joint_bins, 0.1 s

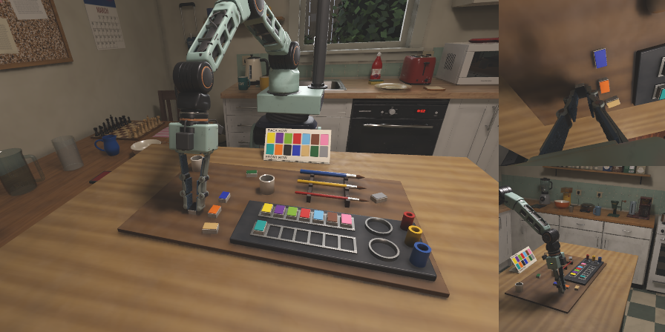R joints 10 57 7 66 -6 41 -5, 733 -70 41, 27 0 -96, -3 100 -1, 20. Torso joints 434. Base. Camera 1168 230 383, -84 -30 -45, -32 95 -4

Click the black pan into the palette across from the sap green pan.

127 127 128 128 128 129 129 0 128 128 128 128
